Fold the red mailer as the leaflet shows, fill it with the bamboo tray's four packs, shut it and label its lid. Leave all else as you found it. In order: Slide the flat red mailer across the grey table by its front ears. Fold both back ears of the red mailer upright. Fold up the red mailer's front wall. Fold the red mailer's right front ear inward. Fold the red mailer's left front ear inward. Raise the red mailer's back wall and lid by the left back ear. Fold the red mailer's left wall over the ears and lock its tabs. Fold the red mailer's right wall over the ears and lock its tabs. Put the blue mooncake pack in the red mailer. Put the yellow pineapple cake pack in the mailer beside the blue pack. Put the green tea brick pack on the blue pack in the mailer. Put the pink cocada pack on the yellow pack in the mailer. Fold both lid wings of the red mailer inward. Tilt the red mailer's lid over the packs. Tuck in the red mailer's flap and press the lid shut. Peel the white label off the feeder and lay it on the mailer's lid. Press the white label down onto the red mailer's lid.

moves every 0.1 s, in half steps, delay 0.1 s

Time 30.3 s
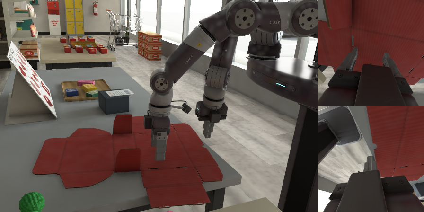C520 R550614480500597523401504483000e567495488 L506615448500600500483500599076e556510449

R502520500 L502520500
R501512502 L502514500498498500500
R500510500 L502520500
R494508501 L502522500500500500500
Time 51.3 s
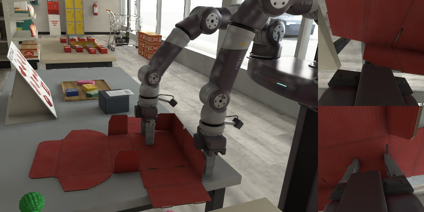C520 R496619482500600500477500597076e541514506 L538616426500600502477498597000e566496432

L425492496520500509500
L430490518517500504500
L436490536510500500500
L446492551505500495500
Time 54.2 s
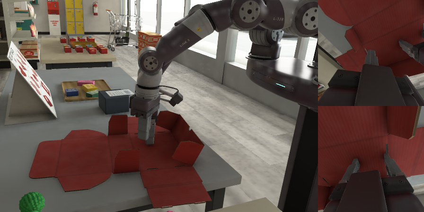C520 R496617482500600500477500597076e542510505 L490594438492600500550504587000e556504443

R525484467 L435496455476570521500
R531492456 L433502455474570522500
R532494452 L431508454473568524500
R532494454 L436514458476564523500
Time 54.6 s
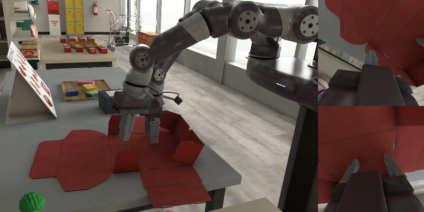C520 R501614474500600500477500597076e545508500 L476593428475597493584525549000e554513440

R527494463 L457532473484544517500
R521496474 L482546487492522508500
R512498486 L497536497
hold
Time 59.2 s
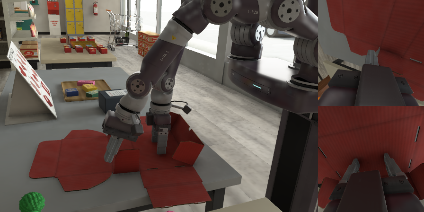C520 R506618467500600500477500597076e532500488 L471606424464593492590537521000e536500434

L533480508
L537472509
L543472510501500496500
L546474513502500492500
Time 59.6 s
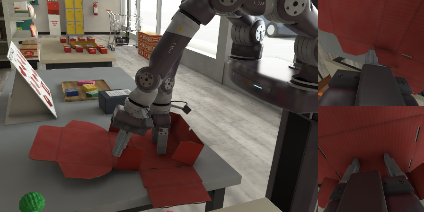C520 R506619467500600500477500597076e532500488 L478600426463593492590538521000e540492435

R500500500500500500500 L490508498500500500500
hold
hold
hold
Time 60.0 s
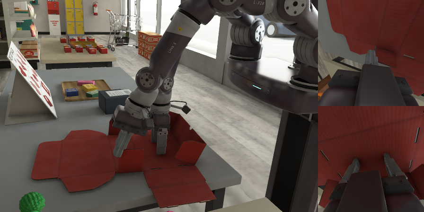C520 R506618466501600501477500597076e532500488 L476602425464593492590537521000e540494434

hold
hold
R502506500500498500500 L491502494500496500500
R502510500500496500500 L482508490500494502500
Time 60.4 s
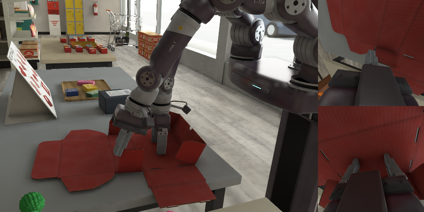C520 R506618467500600500477500597076e533500488 L476602425463593492590537521000e540493434

R502516500500494502500 L486518491
R501520502 L497522497498498500500
L514506503
R501520502 L529484509
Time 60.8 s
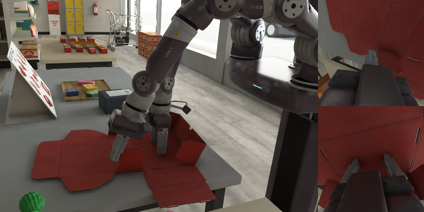C520 R506618466500600500476500597076e532500488 L475605424464593490589538524000e538497434

L538472511
L542472514501500496500
L546474515502500492500
L550478516503500488500
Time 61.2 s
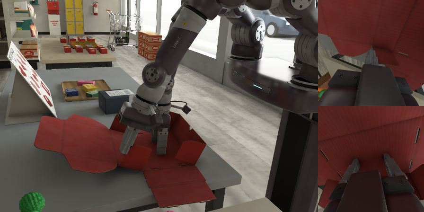C520 R506619466500600500476500597076e532500488 L483599426465593490590537524000e543489436

L554486517503500486500
L556492515504500484500
L558500516504500484500
L556508515504500484500
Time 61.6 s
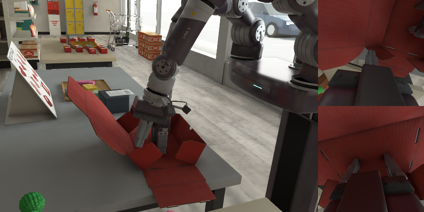C520 R506619466500600500476500597076e532500488 L494596429473596492593528525000e546483437

L554516515503500486500
L550520514505500487500
L540522512503500488500
L527520508502500490500
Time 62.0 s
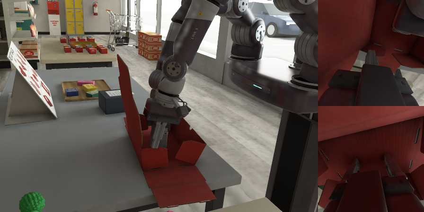C520 R506619466500600500476500597076e532500488 L504599432481598495595520525000e547482437

L513512505
hold
hold
L506506501
R503516503500496502470
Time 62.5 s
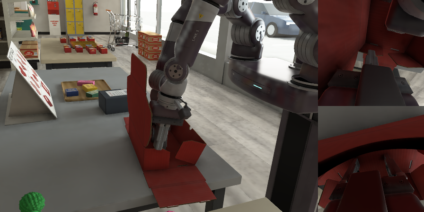C520 R506619466500600500476500597076e532500488 L505600433482598495595519525000e547482437

R509496504
R514466509
R509418512
R502384517498494500500
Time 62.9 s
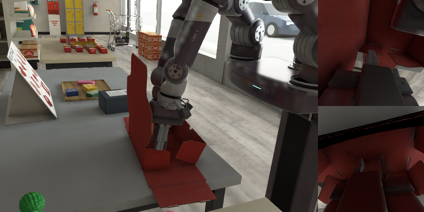C520 R508611468499600500475500597046e535492490 L505600433483598495595518525000e547482437

R498384526500478500500
R495404538503460503500
R495440546505442505500
R496472551505428505500
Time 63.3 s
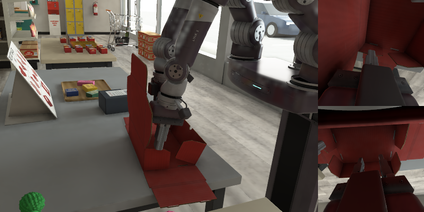C520 R507592475497600500450498587046e540477498 L505600433483598495595518525000e547482437

R496492551505422505500
R495496548506422508500
R497498549506422508500
R499500549504422507500
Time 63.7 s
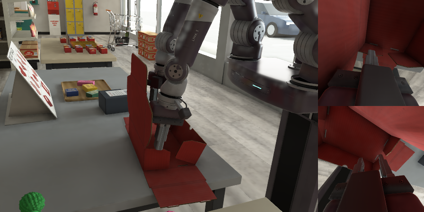C520 R506591485492600500411493546046e541473504 L505600433483598495595518525000e547482437

R497500549504422507500
R495498546504424507500
R497498538505438505500
R498498526503454505500
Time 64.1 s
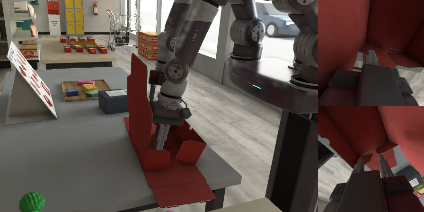C520 R505591495489599497401489495046e540471510 L505600433483598495595518525000e547482437

R501500515501476502500
R501500504501492502500
hold
hold
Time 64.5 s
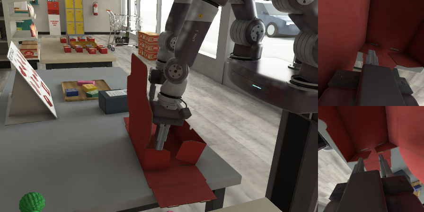C520 R505591496488599497402487484046e540471511 L505600433483598495595518525000e547482437

R501516502500500498500
R501532506
R495528503
R490516498
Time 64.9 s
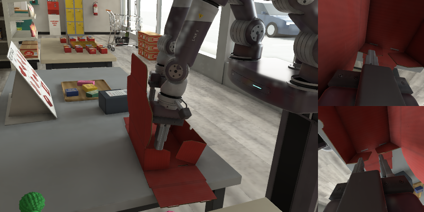C520 R504596497489599497402488484046e537474510 L505600433483598495595518525000e547482437

R488508497
R488508497
R488510497
R488512497
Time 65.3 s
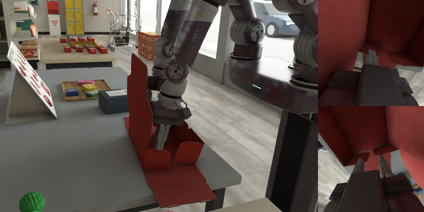C520 R501597496488599497402488484045e535476510 L505600433483598495595518525000e547482437

R488512497
R490512498
R490512498
R490512498
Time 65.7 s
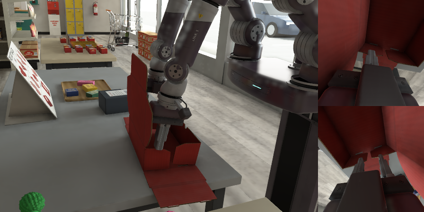C520 R498599495488599497402488484045e533479509 L505600433483598495595518525000e547482437

R492512498
R492514498
R498516500
R502516500
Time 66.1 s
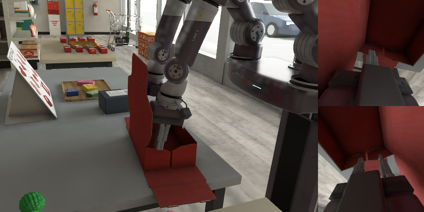C520 R496601495489599497402488484045e531481509 L505600433483598495595518525000e547482437

R500516500
R500514500500502500500
hold
hold
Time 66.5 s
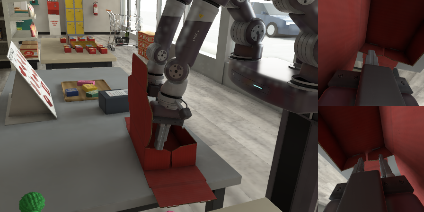C520 R496602495490599498402490484046e531482508 L505600433483598495595518525000e547482437

L502488500
L503470497500494500500
L513458478504472499500
L528460457510450494500
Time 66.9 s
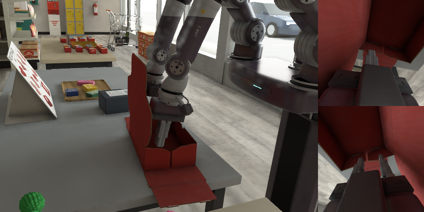C520 R496601495490599498402490484046e531482508 L507595431483598495593517533000e550478437

L538470441512432493500
L542484434512424491500
L543502430510420492500
L541518430510420492500
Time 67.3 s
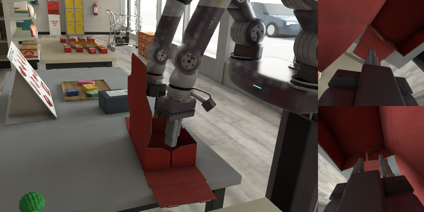C520 R496601495490599498402489484046e531482508 L515591418491600497564508577000e554474428

L542536426508420494500
L541552423506420493500
L541562423503418495500
L538564425503422495500
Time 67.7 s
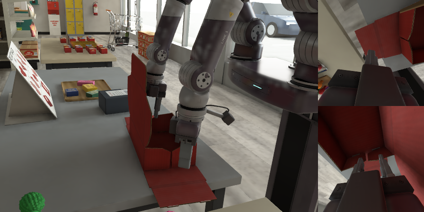C520 R496601495490599498402489484046e531482508 L524601402497600499510501599000e553481415

L531554437503436497500
L523538456500454498500
L512520476499474498500
hold
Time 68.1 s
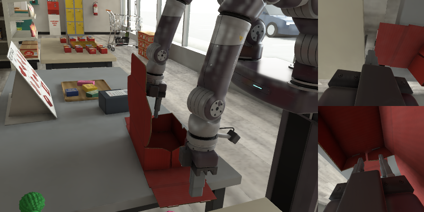C520 R496601495490599498402489484046e531482508 L529610393500600500475500597000e552489407

hold
hold
hold
hold
L498500500
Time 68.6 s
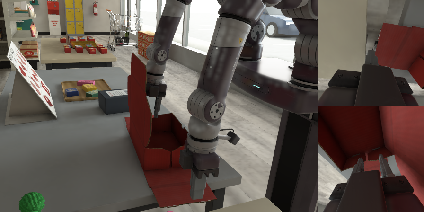C520 R496601495490599498402489484046e531482508 L529610392500600500474500597000e552489407

L496500499
hold
L500498502
hold
L500502502
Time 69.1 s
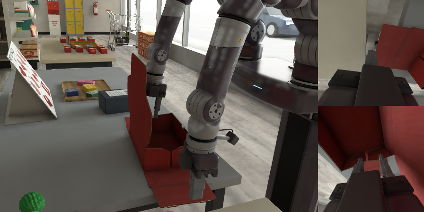C520 R496601495490599498402489484046e531482508 L529610392500600500475500597000e552489407

L499520504
L500538508502500500500
L501540506
L499530504
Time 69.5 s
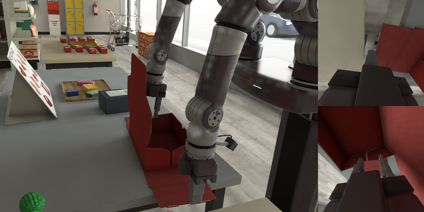C520 R496601495490599498402489484046e531482508 L529615393500600501475500597000e550493406

L501522502
L500518502
L498510508
L497502514
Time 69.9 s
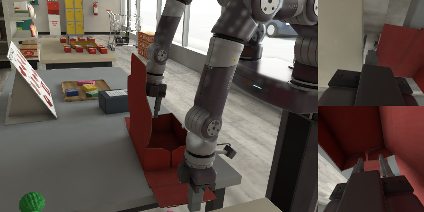C520 R496601495490599498402489484046e531482508 L528620394500600501474499597000e549498406

L497492512
L498486508
L500482508
L500480508
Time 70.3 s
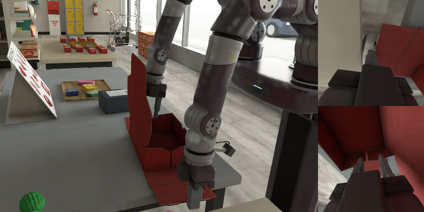C520 R496601495490599498402489484046e531482508 L528619394500600500474500597000e549497406

L498478510
L498478510
L497472512
L496466518
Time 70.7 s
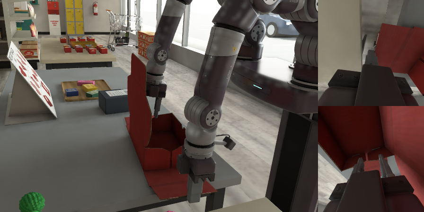C520 R496601495490599498402489484046e531482508 L528613396500600500474500597000e550492408

L493456529
L490448541500502498500
L488442553501502496500
L485440562503500495500
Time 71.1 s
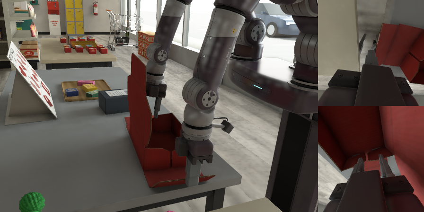C520 R496601495490599498402489484046e531482508 L526603402501600500475501597000e552483415

L484438568503500495500
L484440568503500497500
L484454558503500497500
L490468543
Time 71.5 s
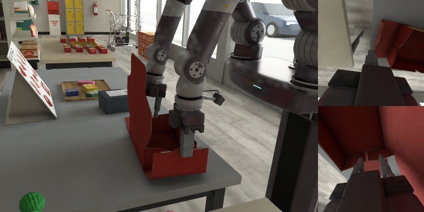C520 R496601495489599498402489484046e531482508 L523592414503600501475500597000e554476423

L495484523
L498494510
hold
hold
L501500502502500499540
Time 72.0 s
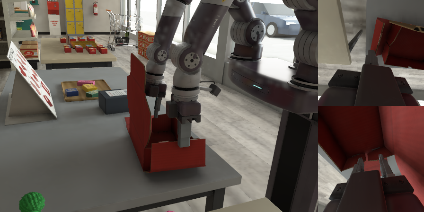C520 R496601495489599498402489484047e531482508 L522589418504600501475500597000e554473427

L505502503505500497540
L507502504505500495540
L509502504505500495540
L507502504505500495540
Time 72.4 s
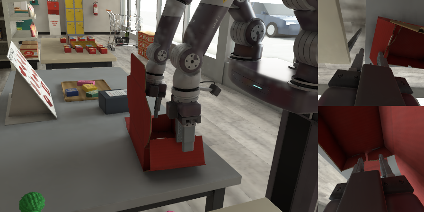C520 R496601495489599498402489484046e531482508 L523590418507600504475498597056e554474426

L509502504505502495513
L507502504505502497500
L507502506507502497500
L507508512515500499500
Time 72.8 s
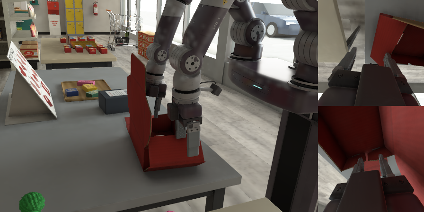C520 R496601495489599498402489484046e531482508 L524590419509599508475495597083e554475424

L508518520524500502500
L507530532536502504500
L505536542547502509500
L505540542553502510500
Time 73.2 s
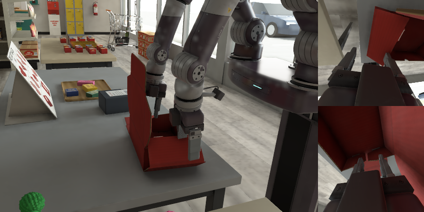C520 R496601495489599498402489484046e531482508 L526595424507596528476474594083e552481418

L500536535551502512500
L499522522533502510500
L500508510513500505500
hold
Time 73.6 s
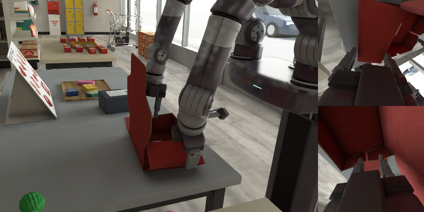C520 R496601495489599498402489484046e531482508 L526601430502584554479447582083e550490411

hold
L500500500500500500470
hold
hold
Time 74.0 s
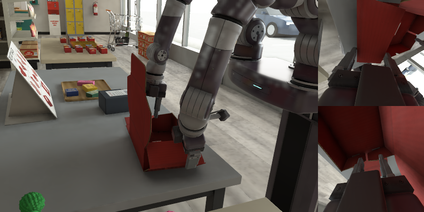C520 R496601495489599498402489484046e531482508 L526601430501583555479446582058e550490411

hold
L501500506
L502496527
L501492548
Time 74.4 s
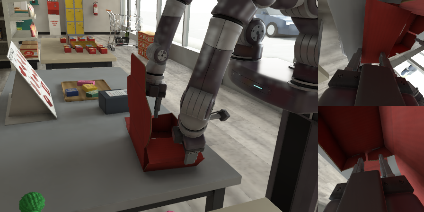C520 R496601495489599498402489484046e531482508 L526601431501584555479446582054e550489412

L503490558499500498500
L504494554495500497500
L506510545479502491500
L507526532461504483500
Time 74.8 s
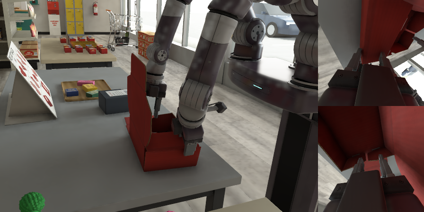C520 R496601494489599498402489484046e531482508 L526599441503586551478450584054e549486422

L505540514448504476500
L502554500444502475500
L496552483453500481500
L494542472464500486500
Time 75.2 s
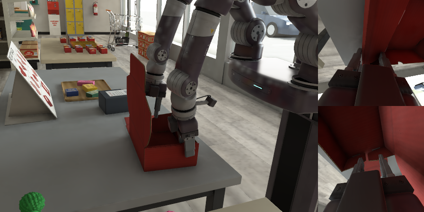C520 R496601494489599498402489484046e531482508 L527608443518597518475487596054e542489435

L497524477479500491500
L498510489492500498500
hold
hold
